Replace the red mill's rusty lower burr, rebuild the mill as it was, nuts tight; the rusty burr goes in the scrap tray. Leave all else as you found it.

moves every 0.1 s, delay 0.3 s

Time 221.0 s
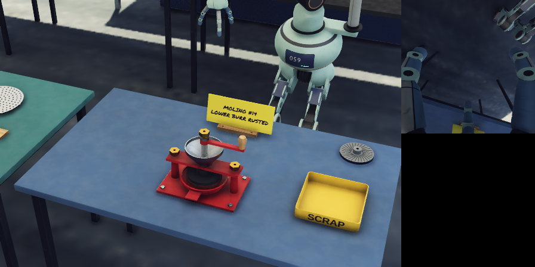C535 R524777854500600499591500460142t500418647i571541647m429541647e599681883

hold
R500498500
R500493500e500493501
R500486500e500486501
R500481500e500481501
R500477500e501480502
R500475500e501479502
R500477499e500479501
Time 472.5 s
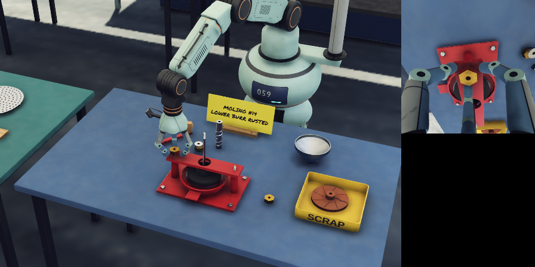C535 R484789636500600500581500559045t500470647i526515646m474515646e531690700

Rt500506500i495498500m505497500
R500500500500502500500t500512500i490495500m510494500
R500500500500506500500t500512500m510494500
R500500500500515500500t500502500i499499500m502499500
R500500500500525500500t500504497i495497497m506496496
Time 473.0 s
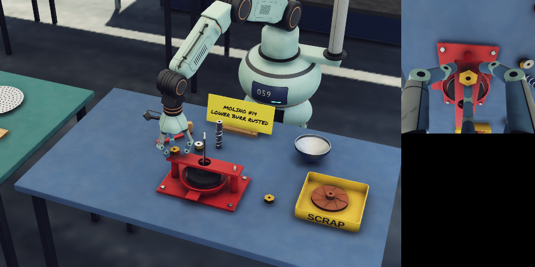C535 R484789636500600500574500567043t500471647i526515646m474515646e531690700

R500501500500538500500t500509495i489494494m512492493
R500501501500548501500t500513494i485492492m515490491
R500500501500553501500m514491493
R500499500500554500500t500511495
R500499500500554500500i487493494
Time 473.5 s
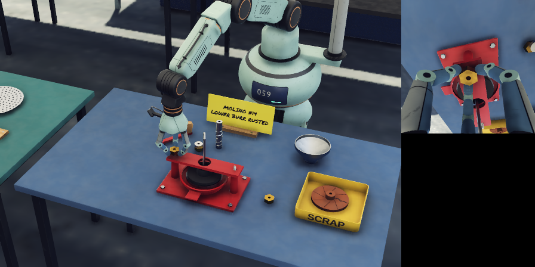C535 R484789636500600500594500535028t500478646i520511646m481511646e531690700

R500499500500554500500m513492494
R500499500500554500500
R500499500500554500500
R500499500500554500500
R500500500500554501500
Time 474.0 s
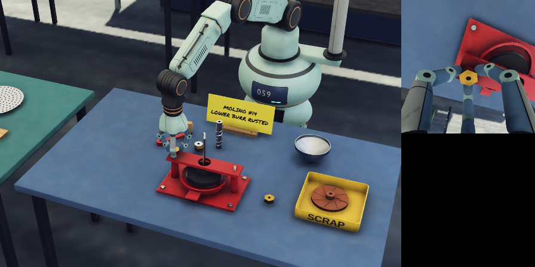C535 R484789636500600500580500440027t500479646i519510645m481511645e531690700

R500500500500554501500
R500499500500554500500
R500499500500555500500
R500500500500554500500
R500500500500554500500
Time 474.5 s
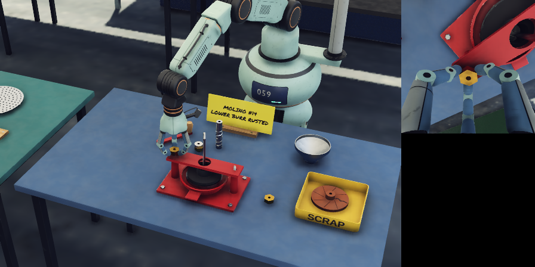C535 R484789637500600500492500400027t500479646i519510645m482511646e531690700

R500499500500554500500
R500499500500554501500
R500500499500553501500
R499500499500554500500
R499499500500554500500
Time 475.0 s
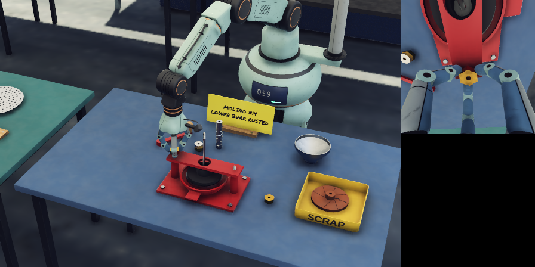C535 R484789637500600500411500455027t500479646i519510645m482511646e531690700

R499500500500554501500
R500500500500554501500
R499499500500554500500
R499500500500554500500
R499500500500554501500
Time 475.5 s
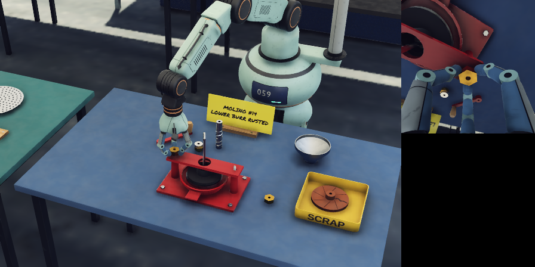C535 R484789637500600500414500551027t500478646i519510645m481510646e531690700

R499500500500554501500
R499500500500554500500
R499499500500550500500
R499499500500532501500
R500500501500512501500
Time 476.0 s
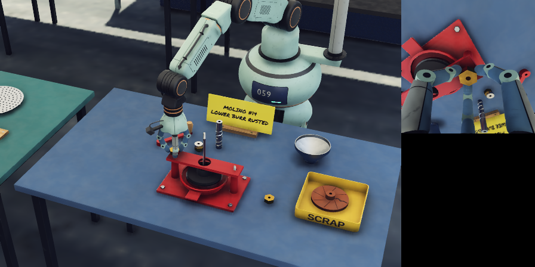C535 R484789636500600500498500600027t500479646i519510645m481510646e531690699

R499499501500502500500
hold
hold
R500499500500498500500t500509496i490495495m510494495
R499500500500494500500t500503499i497498499m504498499
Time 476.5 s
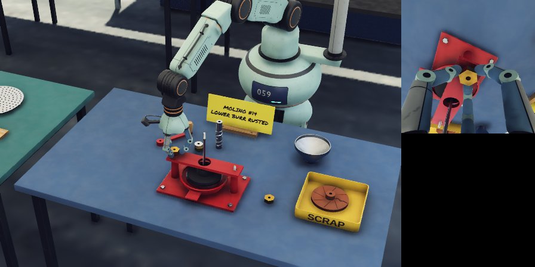C535 R484789636500600500546500589027t500479646i519510645m481510646e531690700

R499500501500485500500t500499500i501500500m499501500
R500499501500475500500t500496500i503501500m498502500
R500500500500462500500t500495500i505502500m497503500
R500500500500452500500t500493500i507503500m496504500
R500500500500448500500t500495500i505502501
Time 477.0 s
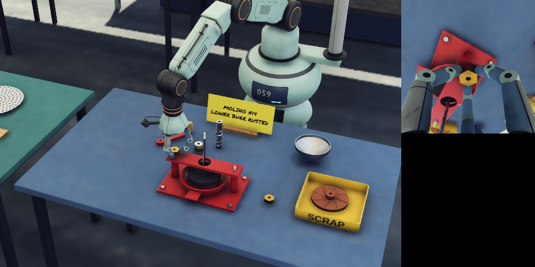C535 R484789636500600500536500593029t500478646i519512646m479510646e531690700

R500500500500446500500i503502501
R500500500500446499500t500499500
R500500500500446499500
R500500500500447500500
R500500500500446500500
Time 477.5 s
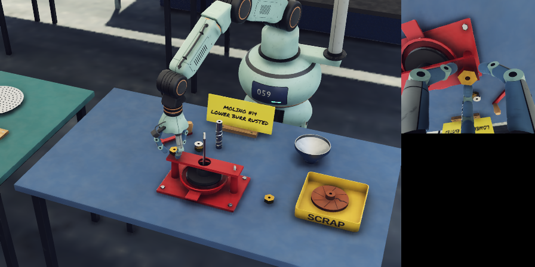C535 R484789637500600500451500587043t500470646i525514646m475514646e531690700

R500500500500446500500
R500500500500446500500
R500500500500446499500
R500500500500446499500
R500500500500447500500
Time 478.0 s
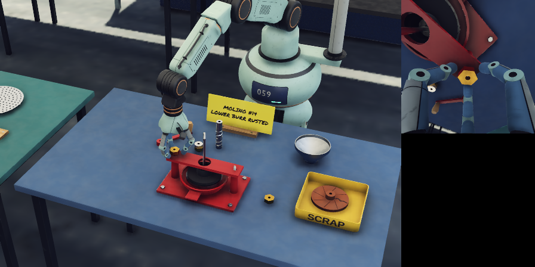C535 R484789637500600500400500505044t500470646i526515646m474515646e531690700

R500500500500446500500
R500500500500446500500
R500500500500446500500
R500500500500446500500
R500500500501447500500
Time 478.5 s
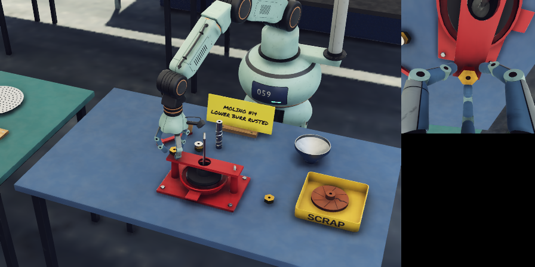C535 R484789637500600500443500418044t500470646i526515646m474515646e531690700

R500500500501446500500
R500500500500446499500
R500500500500446499500
R500500500500445500500
R500500500500446500500
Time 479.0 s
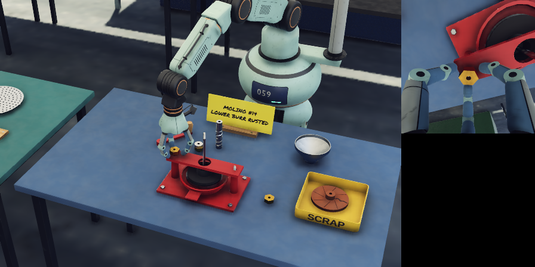C535 R484789637500600500539500408044t500470646i526515646m474515646e531690700

R500500500500446500500
R500500500500446500500
R500500500500446499500
R500500500500446499500
R500500500500450500500
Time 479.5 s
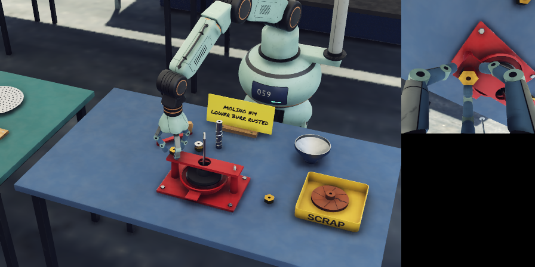C535 R484789637500600500599500484044t500470646i526515646m474515646e531690700

R500500500500468500500
hold
hold
hold
R500500500500502500500t500511500i490494500m510494500
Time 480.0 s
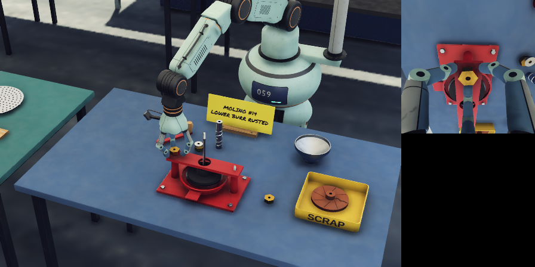C535 R484789637500600500575500566044t500470646i526515646m474515646e531690700

R500500500500505500500
R500500500500514500500t500511500i490494500m510495500
R500500500500525500500t500500499i497498498m503499498
R500501500500538501500t500504497i491496495m508494495
R500501500500549501500t500509495i485493491m514490491
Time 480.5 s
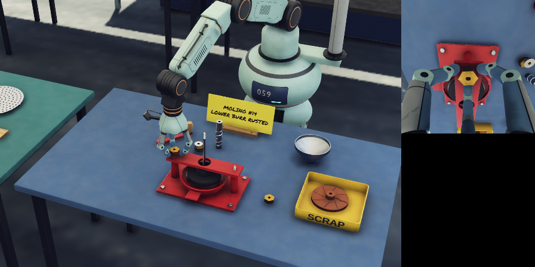C535 R484789636500600500576500565031t500478646i520512647m479512647e531690700

R500500500500552500500t500511495i484493492m515489492
R499499500500554500500m514489492
R499499500500554501500i486493493
R499499500500554501500
R499499500500554500500
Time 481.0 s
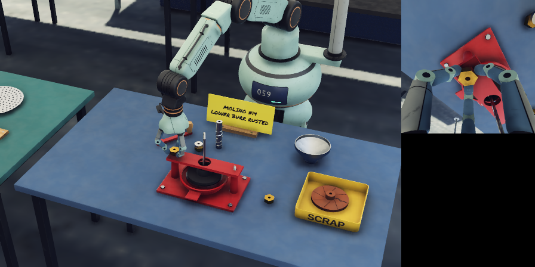C535 R484790637500600500600500496027t500478646i519510646m481512646e531690700

R499499500500554500500
R499499500500553501500
R499499500500555501500i485493493m513488493
R499499500500555500500
R499499500500554500500
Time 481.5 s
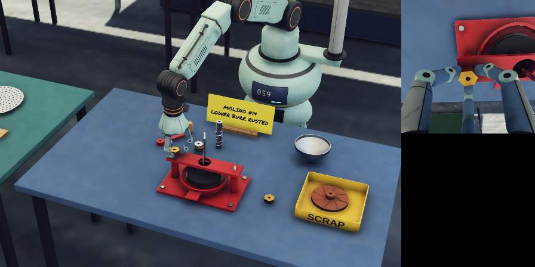C535 R484790636500600500550500414027t500479645i519510646m482512646e531690699

R499499501500554501500
R499499501500555501500
R499499501500554500500
R499499501500554500500
R500499501500554501500i485494493m512488492
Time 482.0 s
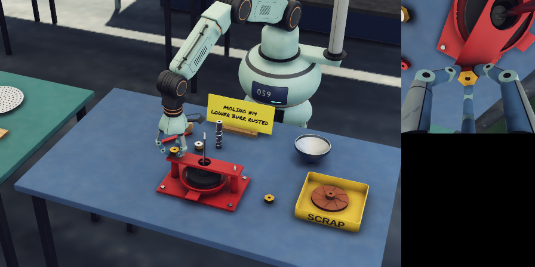C535 R484790636500600500452500412027t500478645i519510646m481511646e531690699

R500499501500554501500
R500499501500555500500
R500499501500554500500
R500499501500553501500
R500499501500554501500
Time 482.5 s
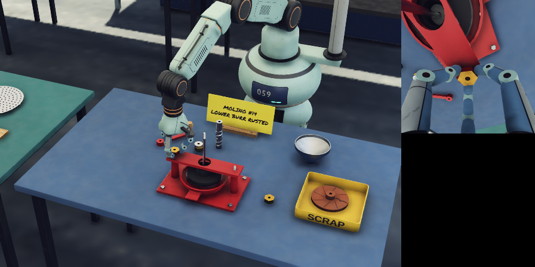C535 R484790636500600500400500493027t500478646i518510646m481511646e531690699

R500499500500554500500
R500499500500553500500
R501499500500555501500
R501499500500554501500i488493493
R501499500500554500500
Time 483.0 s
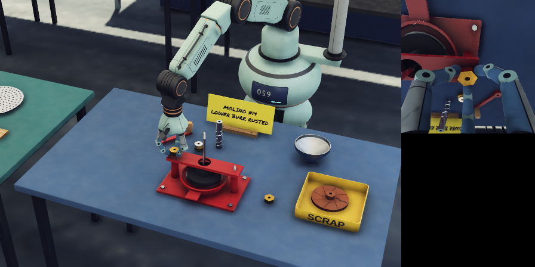C535 R484790636500600500441500581027t500478646i518511646m480510646e530690699

R500499500500550500500
R500499499500531500500
R500499499500512500500
hold
hold
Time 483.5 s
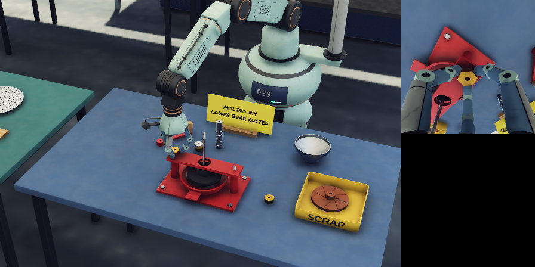C535 R484790637500600500536500593027t500478646i518511645m480510646e530690700

R500499499500497501500t500508497i491494496m510491495
R500499499500494501500t500503499i497498499m503497499
R500499499500485500500t500499500i501500500m499501500
R500499499500475499500t500497500i503501500m497502500
R500500500500462500500t500495500i504502500m496503500
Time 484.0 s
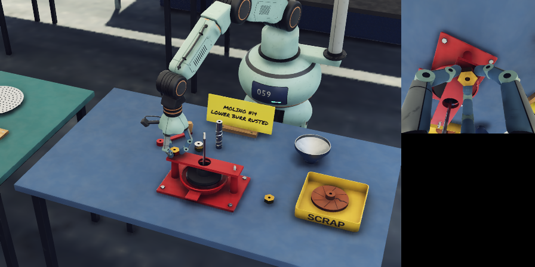C535 R484790637500600500545500589027t500478645i518511646m480510646e531690700

R500500500500451500500t500493501i506502500m495504500
R500500500500447500500t500495501m497503500
R500500500500446499500
R500500500500445499500
R500500500500446500500
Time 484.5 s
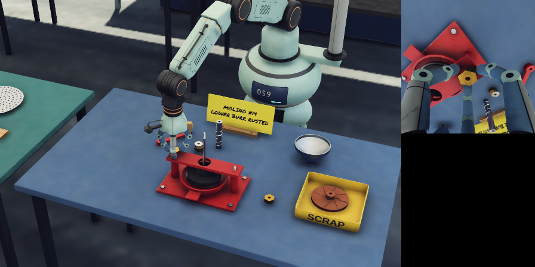C535 R484790636500600500490500600037t500473646i522513646m476513646e531690699

R500500500500446500500
R500500500500447500500
R500500500500447499500
R500500500500446499500
R500500500500446500500
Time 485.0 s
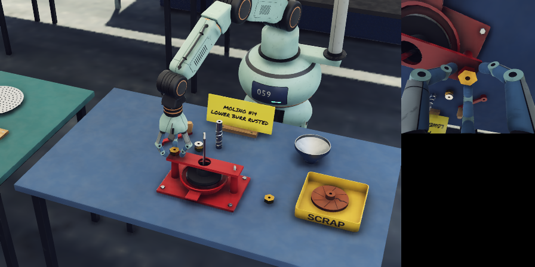C535 R484790636500600500410500544043t500471647i525515646m474515646e531690699

R500500500500446500500
R500500500500446500500
R500500500500446499500
R500500500500446499500
R500500500500447500500
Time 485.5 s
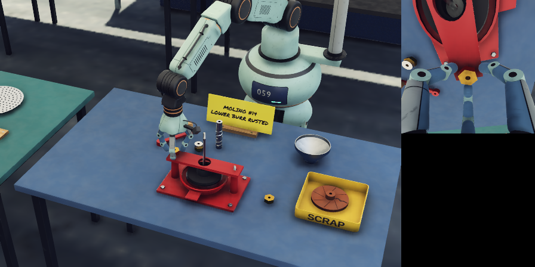C535 R484790636500600500415500447043t500471647i525515646m474515646e531690700

R500500500500446500500
R500500500500446500500
R500500500500446500500
R500500500500446500500
R500500500500446500500
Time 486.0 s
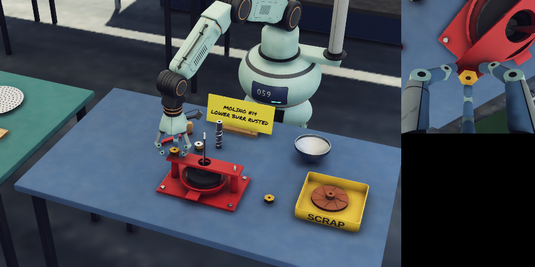C535 R484790636500600500500500400043t500471647i525515646m474515646e531690700

R500500500500446500500
R500500500500446500500
R500500500500446500500
R500500500500447500500
R500500500501447500500
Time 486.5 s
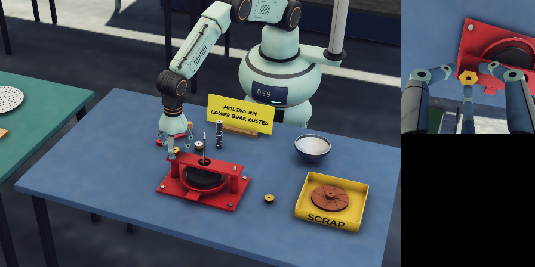C535 R484790636500600500585500447043t500471647i525515646m474515646e531690700

R500500500501447500500
R500500500500449499500
R500500500500468499500
hold
hold
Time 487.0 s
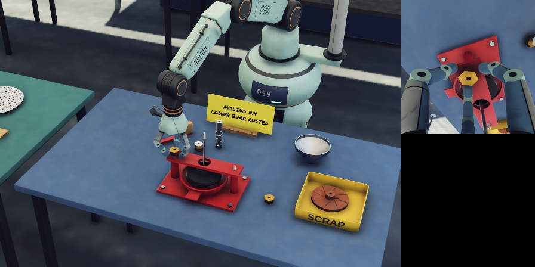C535 R484790636500600500590500544043t500471647i525515646m474515646e531690699

hold
R500500500500502500500t500512500i490494500m510494500
R500500500500505500500
R500500500500514500500m510494500
R500500501500525500500t500503498i497498498m504498498
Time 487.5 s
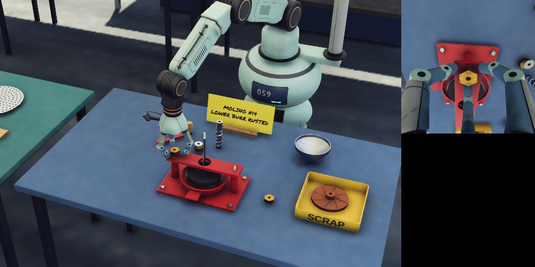C535 R484790636500600500574500567043t500471647i525515646m474515646e530691699

R500500501500539501500t500507495i490495494m509493494
R500500500500549501500t500512493i484493491m515490490
R500500499500553501500i485494492
R500499499500555500500m514490492
R500499500500554500500i485495493
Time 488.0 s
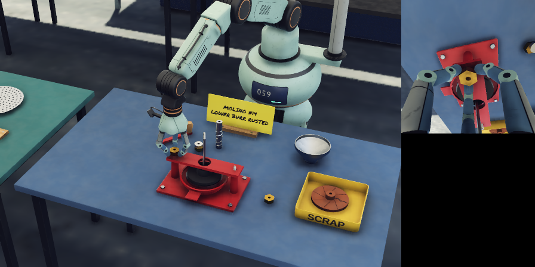C535 R484790637500600500594500535028t500478647i519510646m481512647e531690699

R500499500500555501500i485496493
R500499499500553501500m513489492
R500499499500554500500
R499499500500554500500
R499499500500555501500
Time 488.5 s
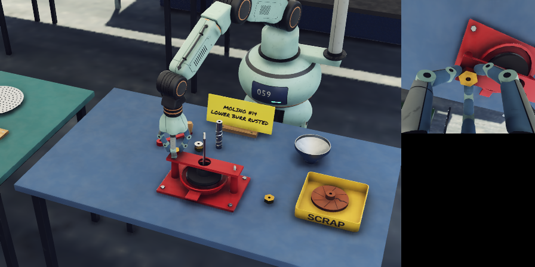C535 R484790637500600500580500440027t500479646i519509646m482512646e531690699

R499499500500555501500
R499499500500554501500i484497493m512488492
R499499500500553501500
R499499500500553500500
R498499500499554500500
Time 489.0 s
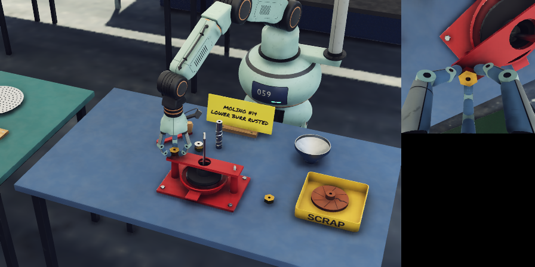C535 R484790637500600500491500400027t500479646i519509645m481512646e531690699

R498499501500555501500
R499499501500554501500
R499499501500553501500
R499499501500554500500
R499499502500554500500
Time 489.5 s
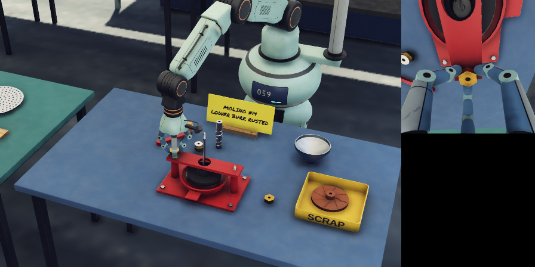C535 R484790636500600500411500455027t500479646i518510645m480511646e531690699

R499499502500555500500
R500499502500554501500
R500499502500555501500i486496494m514489492
R500499501500555500500
R500499501500553500500
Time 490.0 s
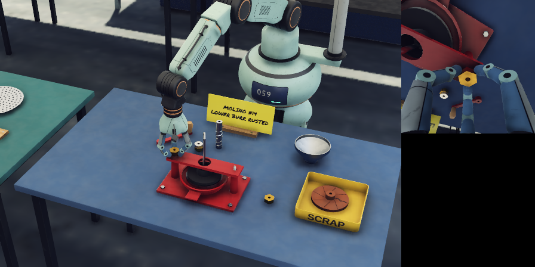C535 R484790636500600500414500551027t500479646i518510645m480510646e530691699

R501499501500554500500
R501499501500554500500
R501499501501551500500
R501499500501532500500
R501499500500511500500
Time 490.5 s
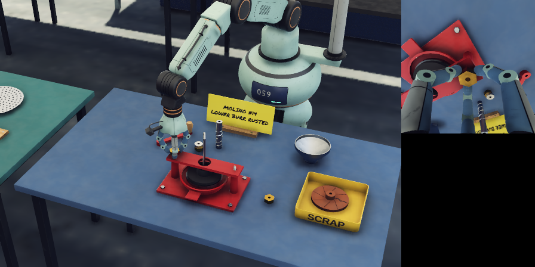C535 R484790636500600500498500600027t500479646i518510645m480510646e530690700

hold
hold
R501499500500497500500t500508497i490497496m511492495
R501499500500494500500t500503499i496499499m504497499
R501499500500485500500t500499500i501500500m499501500
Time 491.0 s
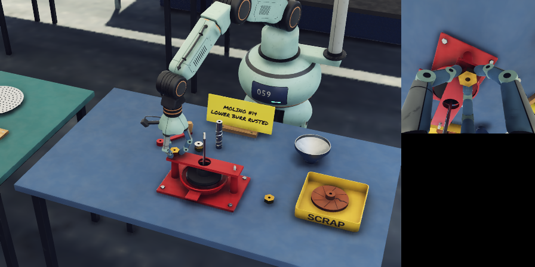C535 R484790637500600500546500589027t500479646i518510645m480510646e530690699

R501499500500475500500t500497500i503501500m498502500
R501499500500462500500t500495500i504502500m496503500
R501500500500451500500t500494500i506504500m495504500
R500500500500446500500t500494500m496503500
R500500500500446499500t500497500
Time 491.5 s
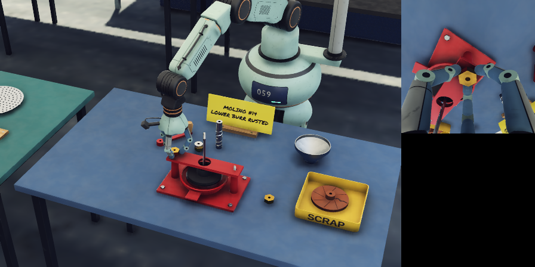C535 R484790637500600500526500596031t500477646i519511646m478511646e531690699

R500500500500447499500i502501501
R499500500500446500500
R500500500500446500500
R500500500500447500500
R500500500500447500500
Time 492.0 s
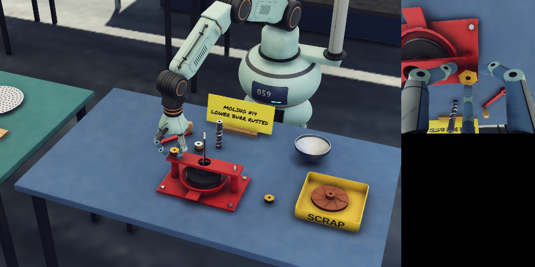C535 R484790636500600500436500577043t500470646i525515646m474515646e531690700

R500500500500447499500
R500500500500447499500
R500500500500446500500
R500500500500448500500
R500500500500446500500
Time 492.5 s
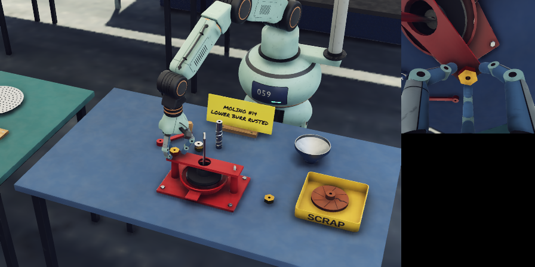C535 R484790637500600500401500487044t500470646i526515647m474515646e531690700

R500500500500446500500
R500500500500446500500
R500500500501447500500
R500500500501446500500
R500500500500446499500
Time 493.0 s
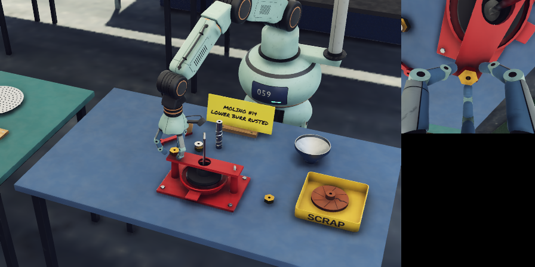C535 R484790637500600500458500409044t500470646i526515647m474515646e531690700

R500500500500447499500
R500500500500447500500
R500500500500446500500
R500500500500446500500
R500500500500446500500
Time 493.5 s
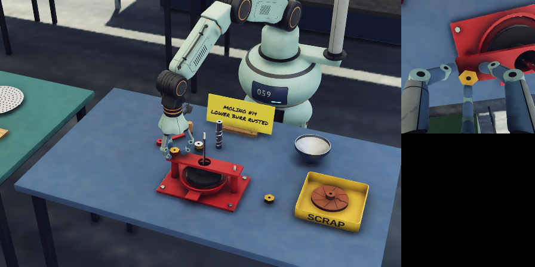C535 R484790637500600500554500416044t500470646i526515647m474515646e530690699

R500500500500446500500
R500500500500447499500
R500500500500447499500
R500500500500450500500
R500500500500469500500
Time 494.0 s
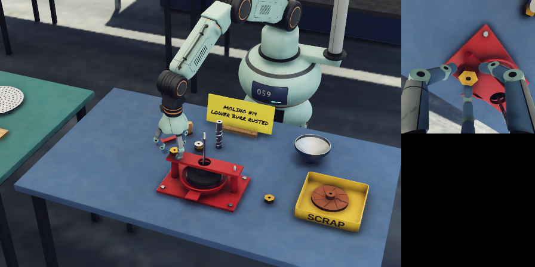C535 R484790637500600500600500501044t500470646i526515647m474515646e531690699

R500500500500488500500
hold
hold
Rt500505500i495497500m505498500
Rt500511500i489494500m510495500
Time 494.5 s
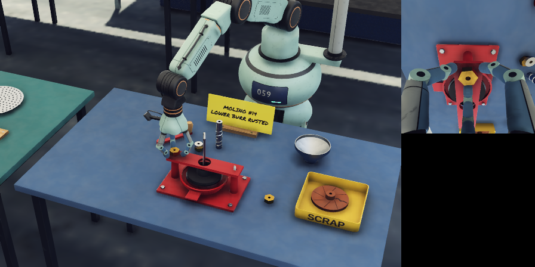C535 R484790637500600500577500564044t500470646i526515647m474515646e531690699

Rt500511500i489494500m510494500
Rt500503500i498499499m502499500
R500500500t500508496i489494494m511493494
R500500500t500518489i476486483m524486484
R500500500500501500500t500525485i469482477m531482477
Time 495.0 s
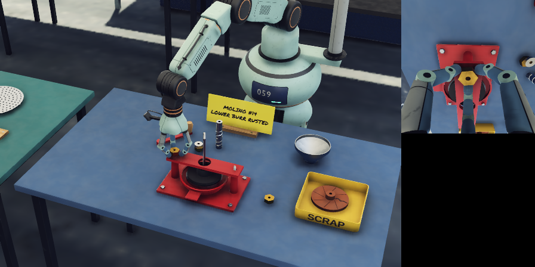C535 R484790637500600500577500564029t500478647i519511648m480512647e531690699

R500499500500506500500t500522488i473484481m528484481
R500498500500514500500t500519490i475485484m525486485
R500498500500531500500
R500498500500547501500
R500498500500553501500t500520489i473485482m526485483
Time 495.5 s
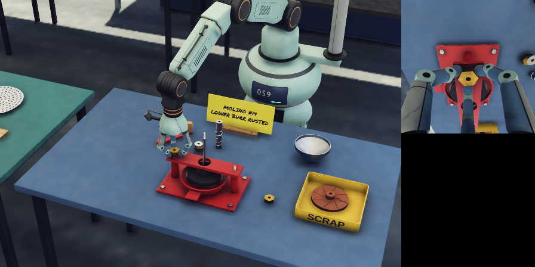C535 R484790636500600500581500559026t500479645i518510646m481511645e531691699

R500498500500555500500t500523488i470483479m529483480
R500498500500556500500t500526485i467481475m532482476
R500498500500555501500t500527484i466480473m533481475
R500498500500555501500
R500498500500555501500
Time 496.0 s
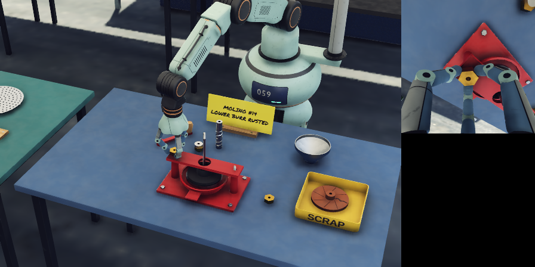C535 R484790636500600500597500475026t500479645i518510646m482511645e530691699

R500498500500556500500
R500498500500555500500
R500498500500555501500
R500498500500554501500
R500498500500554501500t500525485i467483476m530482478
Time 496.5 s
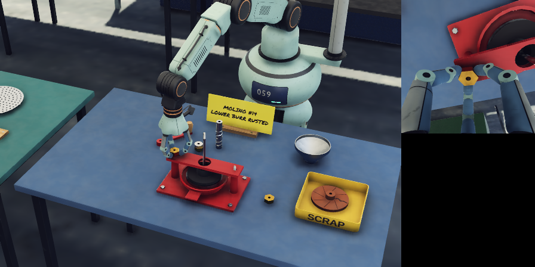C535 R484790636500600500527500404026t500479645i518510645m482510645e530691699

R500498500500554500500t500520489i472487482m523485484
R501498500500546500500t500523487i467487479m524481482
R500499500500537501500t500526485i463489475m526476478
R499498500500532501500t500527485i462492475m525472476
R499498500500531501500i462495476m523469476
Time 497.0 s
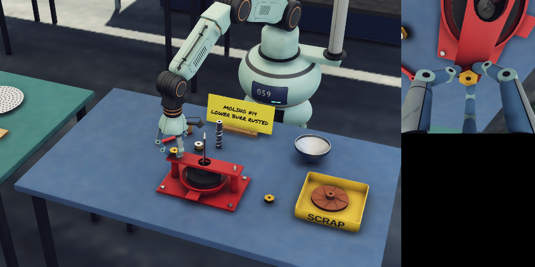C535 R484790636501600500434501425025t500479645i520504645m486515645e530691699

R499498500499532500500i461498476m521467476
R499498500499530500500i461499476m521465476
R498498500500519501500t501526484i460501476m520464475
Rt501526484i460502476m520463474
Rt501526484i460503476m520462473
